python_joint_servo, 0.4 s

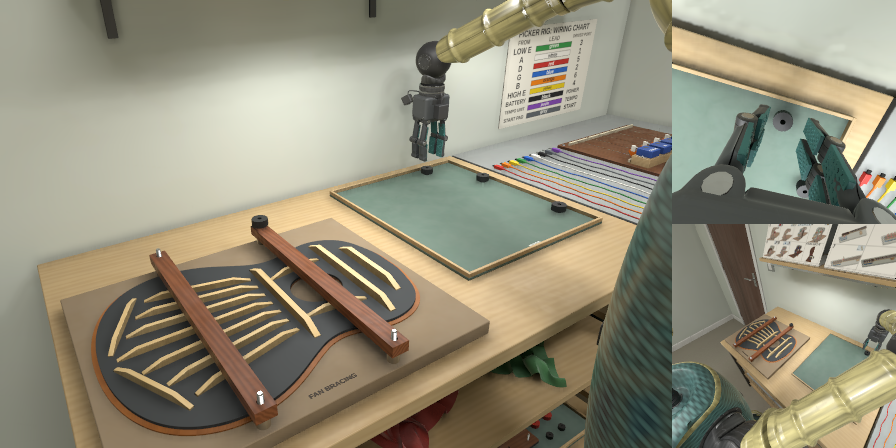R joints 133 35 15 78 -40 -61 16, 847 -493 72, 0 0 -100, -18 -98 0, 47. Torso joints 492. Base. Camera 63 554 501, 66 -60 -45, -68 -73 -2
arm.servo_j([2.320, 0.611, 0.261, 1.359, -0.700, -1.073, 0.282])
arm.gripper.move(0.047)
torso.move(0.492)
base.move(0.000, 0.000, 0.000)

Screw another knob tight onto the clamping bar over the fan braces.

arm.servo_j([2.308, 0.611, 0.258, 1.364, -0.701, -1.056, 0.283])
